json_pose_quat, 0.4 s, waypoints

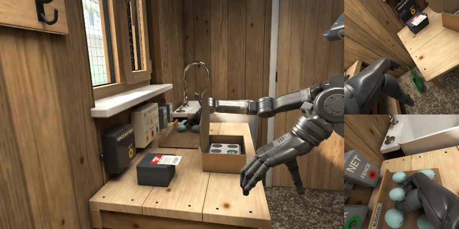R 787 -416 832, 81 13 -57, -9 -94 -33, 24, tips 15 20 124, 15 73 126, 6 43 74, -10 40 66, -21 39 60. L 420 436 918, 0 0 -100, -100 0 0, 96, tips 15 12 123, 21 -106 124, 4 -106 125, -13 -107 122, -28 -104 102. Base. Camera 512 968 1209, 24 -95 -21, -97 -24 -5
{"right": {"position": [0.787, -0.416, 0.832], "rotation": [0.131, -0.879, 0.117, -0.444], "gripper": 0.024, "thumb": [0.015, 0.020, 0.124], "index": [0.015, 0.073, 0.126], "middle": [0.006, 0.043, 0.074], "ring": [-0.010, 0.040, 0.066], "little": [-0.021, 0.039, 0.060]}, "left": {"position": [0.420, 0.436, 0.918], "rotation": [0.001, 0.707, -0.707, 0.000], "gripper": 0.096, "thumb": [0.015, 0.012, 0.123], "index": [0.021, -0.106, 0.124], "middle": [0.004, -0.106, 0.125], "ring": [-0.013, -0.107, 0.122], "little": [-0.028, -0.104, 0.102]}, "base": [0.000, 0.000, 0.000]}

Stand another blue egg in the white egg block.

{"right": {"position": [0.783, -0.416, 0.838], "rotation": [0.133, -0.880, 0.113, -0.443], "gripper": 0.008, "thumb": [0.016, 0.027, 0.123], "index": [0.016, 0.064, 0.124], "middle": [0.006, 0.043, 0.071], "ring": [-0.010, 0.040, 0.063], "little": [-0.020, 0.039, 0.056]}, "left": {"position": [0.420, 0.435, 0.918]}, "base": [0.000, -0.001, 0.000]}
